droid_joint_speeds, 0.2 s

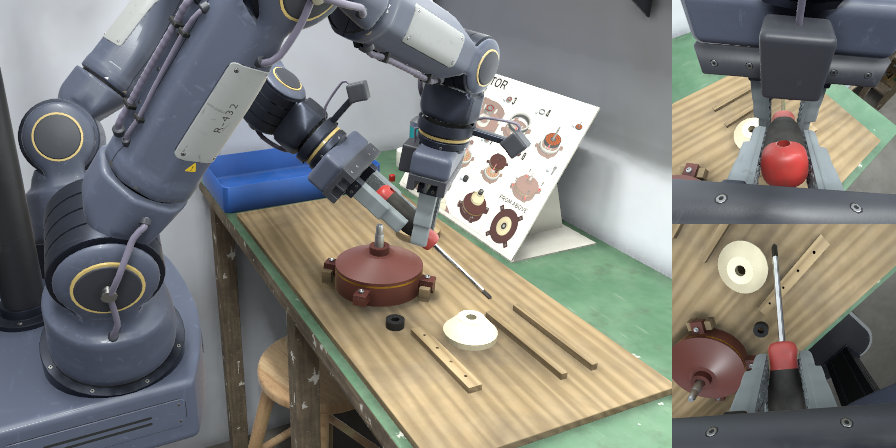R joints 6 28 19 94 157 -70 67, 456 -176 193, -11 10 -99, -70 -71 0, 28. L joints -11 45 44 115 63 -36 90, 434 -155 210, 56 -56 -61, -71 -71 0, 32. Torso joints 513. Base. Camera 9 -875 568, 38 83 -41, 91 -42 0

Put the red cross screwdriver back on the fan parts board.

[0.00, 0.00, 0.00, 0.00, 0.00, 0.00, 0.00, 1.00, -0.01, -0.01, 0.00, 0.01, 0.02, -0.01, -0.01, 0.47, 0.000, 0.000, 0.000, 0.00]
